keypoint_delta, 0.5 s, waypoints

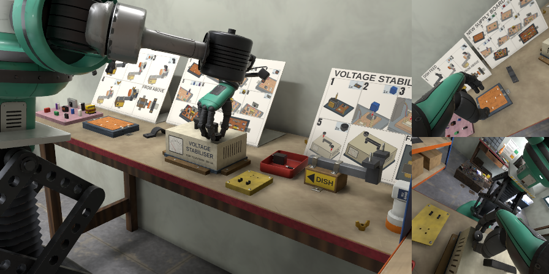R 33 362 1111, 0 100 1, -75 0 -66, 27, tips 15 25 124, 24 67 125, 6 68 125, -10 40 66, -22 39 59. L -343 239 1406, 0 100 0, -64 -1 -77, 43, tips 15 -18 124, 24 -76 126, 6 -76 125, -10 -40 66, -22 -39 60. Base. Camera 1192, 0 32 95, 100 -1 0

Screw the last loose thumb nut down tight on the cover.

R500501499502499485497499514t500499500i500493500m500493500r500500500l500500500 L500500500503500503497500496t500499500i500500500m500500500r500500500l500500499 B500500500
